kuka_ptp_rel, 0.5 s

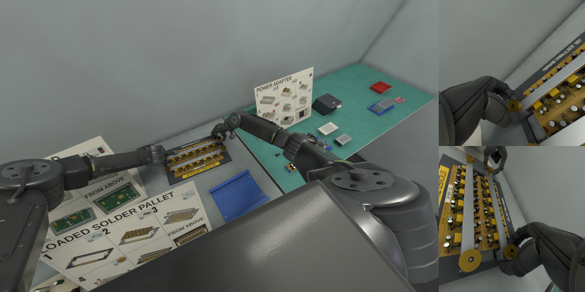R joints 38 36 -51 66 73 -46 -37, 576 -228 845, -1 -2 -100, 69 72 -2, 34, tips 13 16 104, 20 64 105, 6 62 105, -8 33 54, -18 33 49. L joints 76 18 -123 77 33 -48 102, 573 78 848, 0 0 -100, -100 -5 0, 19, tips 14 -23 104, 20 -55 105, 5 -55 105, -8 -34 49, -18 -34 44. Torso joints 840. Base. Camera 120 -30 1499, 52 -23 -83, -40 -92 0

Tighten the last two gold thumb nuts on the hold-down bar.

R: PTP_REL {A1 1.58, A2 -0.80, A3 -0.92, A4 -2.66, A5 3.14, A6 -2.29, A7 -6.48}
R: GRIP(33.4)
R: SET_ring({ring_x 0.1, ring_y 1.0, ring_z 0.6})
R: SET_little({little_x 0.4, little_y -0.5, little_z 1.3})
L: PTP_REL {A1 1.60, A2 1.32, A3 -2.79, A4 -2.68, A5 6.22, A6 16.80, A7 -21.01}
L: GRIP(4.6)
L: SET_thumb({thumb_x -1.5, thumb_y 1.4, thumb_z 0.1})
L: SET_index({index_x -0.5, index_y 1.2, index_z 0.0})
L: SET_middle({middle_x -0.5, middle_y 1.0, middle_z -0.1})
L: SET_ring({ring_x 0.1, ring_y -0.9, ring_z -0.7})
L: SET_little({little_x -0.7, little_y -2.1, little_z -2.0})
